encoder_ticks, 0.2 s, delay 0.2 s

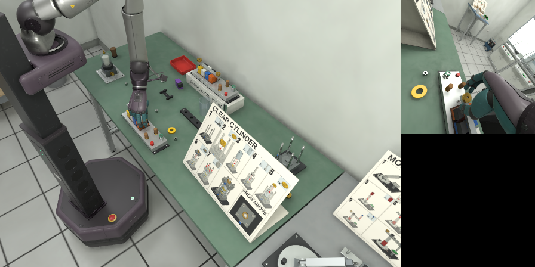R joints 45 70 2 113 99 -39 5, 200 -293 87, -2 -2 -100, -84 -55 2, 34, tips 15 22 124, 24 71 126, 6 72 125, -10 40 60, -22 40 54. Torso joints 904. Base. Camera -353 -1029 1009, 52 40 -75, 61 -79 0
2557,2841,2066,3331,3170,1601,2106,34,15,22,124,24,71,126,6,72,125,-10,40,60,-22,40,54,904,0,0,2048

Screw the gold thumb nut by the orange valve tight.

2509,2879,1963,3479,2456,1526,2362,35,15,22,124,24,72,126,6,72,125,-10,41,65,-22,40,58,904,0,0,2048
